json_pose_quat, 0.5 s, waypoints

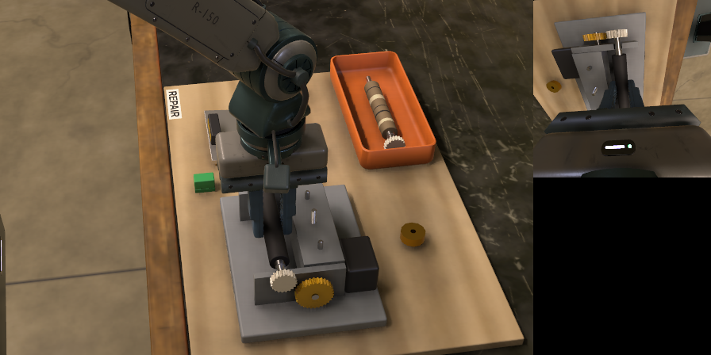R 483 31 85, 1 0 -100, -100 8 -1, 21. Base. Camera 326 -644 784, 16 72 -67, 97 -22 0
{"arm": {"position": [0.483, 0.031, 0.085], "rotation": [0.000, -0.679, 0.734, -0.003], "gripper": 0.021}, "base": [0.000, 0.000, 0.000]}

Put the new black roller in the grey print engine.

{"arm": {"position": [0.484, 0.031, 0.067], "gripper": 0.000}}
